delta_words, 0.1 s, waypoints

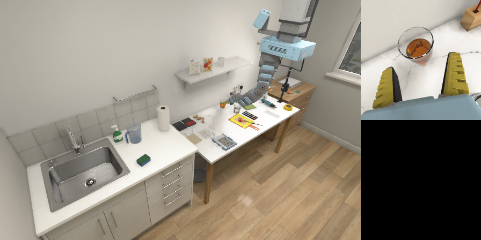R 554 1265 2143, -29 68 68, 92 0 40, 92. Base. Camera 1361, 0 58 82, 100 0 0

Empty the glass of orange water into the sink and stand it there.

R right 0 tipaway 0 B500500500
